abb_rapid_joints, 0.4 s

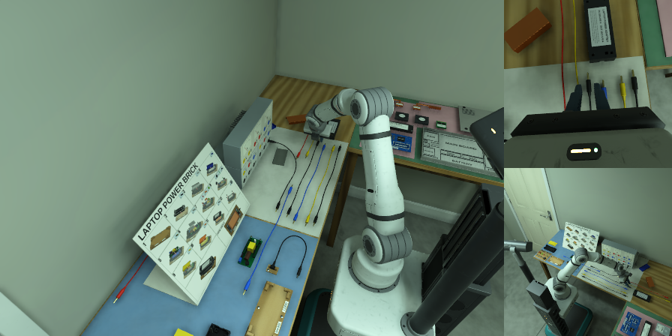R joints 53 30 103 -41 29 72, 373 -536 41, -2 -51 -86, -100 4 0, 23. Torso joints 411. Base. Camera 225 673 965, 27 -68 -68, -94 -35 -1
MoveAbsJ [53.2,29.7,103.0,-40.8,28.9,71.9], vmax, fine, tool0;
g_MoveTo 22.7;
Set_torso [410.6];
Set_base [0.0,0.0,0.0];

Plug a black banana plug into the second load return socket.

MoveAbsJ [53.7,30.9,102.7,-40.6,28.2,71.5], vmax, fine, tool0;
g_MoveTo 17.7;
Set_base [-0.1,0.0,0.0];
